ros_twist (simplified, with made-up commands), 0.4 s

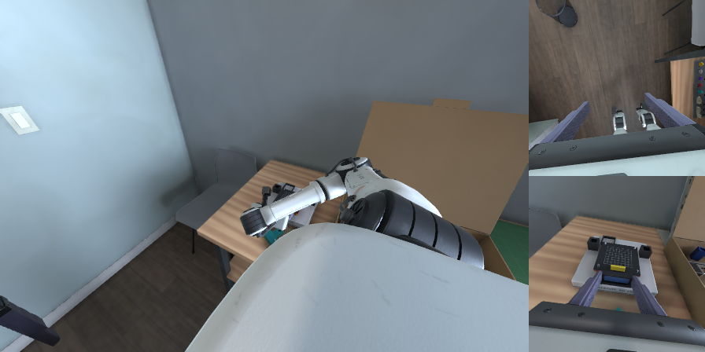R 306 -558 67, 1 -82 -57, -100 -2 1, 69. L 479 95 192, 0 0 -100, 0 -100 0, 128. Base. Head -60 34. Camera 114 -76 590, 41 -72 -57, -87 -50 0

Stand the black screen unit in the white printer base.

right_twist: {linear: {x: 0.000, y: 0.000, z: 0.002}, angular: {x: -0.01, y: 0.00, z: 0.00}}
right_gripper: {position: 0.084}
left_twist: {linear: {x: 0.000, y: 0.000, z: 0.000}, angular: {x: 0.00, y: 0.00, z: 0.00}}
left_gripper: {position: 0.128}
cmd_vel: {linear: {x: 0.000, y: 0.000}, angular: {z: 0.000}}
head: {pan: 0.00, tilt: 0.00}
